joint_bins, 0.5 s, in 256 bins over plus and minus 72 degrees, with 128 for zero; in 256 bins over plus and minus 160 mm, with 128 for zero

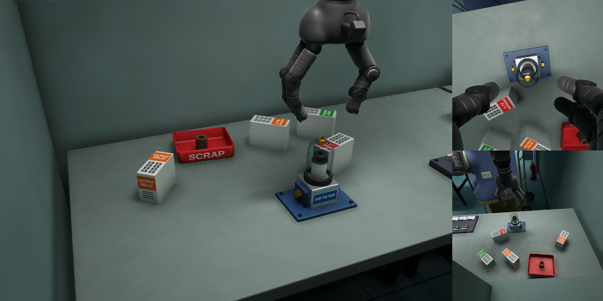R joints 131 18 -102 128 -66 32 142, 502 46 208, -1 0 -100, 50 87 -1, 75, tips 0 -49 177, 15 48 178, -15 48 178. Torso joints 577. Camera 85 581 482, 70 -53 -48, -61 -79 -1

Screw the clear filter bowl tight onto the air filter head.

130 128 130 127 127 131 127 127 128 128 128 128 128 128 128 128 128 128
